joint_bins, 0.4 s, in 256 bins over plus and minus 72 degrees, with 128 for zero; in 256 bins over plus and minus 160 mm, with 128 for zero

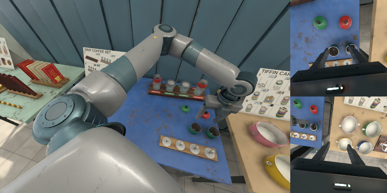R joints 117 44 -103 92 110 -96 16, 623 -289 317, 0 0 -100, 52 -85 0, 71. L joints 98 15 -103 106 94 -78 120, 531 -8 110, 1 0 -100, 50 -86 0, 82. Torso joints 673. Base. Head 44 49. Camera 112 53 596, 47 46 -75, 70 -72 0

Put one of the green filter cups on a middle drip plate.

128 128 128 128 128 128 128 142 126 129 126 135 123 130 134 163 128 128 128 128 128 128
